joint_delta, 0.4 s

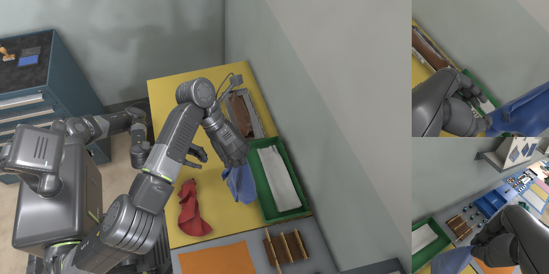R joints 141 -1 -109 57 -84 110 -65, 561 -48 389, 19 3 -98, 37 -93 4, 0, tips 15 40 125, 22 50 126, 3 48 125, -12 47 122, -28 49 109. L joints 42 36 -58 143 -21 -82 145, 460 62 177, 68 -72 -16, -73 -69 0, 20, tips 15 -29 125, 21 -64 126, 4 -65 125, -13 -66 121, -28 -67 109. Torso joints 210. Base. Camera 431 -357 1037, 7 51 -86, 97 -23 -6

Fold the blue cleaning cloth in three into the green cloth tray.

R486475485432511549521501t502518494i498490496m500496498r500501500l500501500 L470420455475356438507501t500500500m500501500l500500500 B500500500
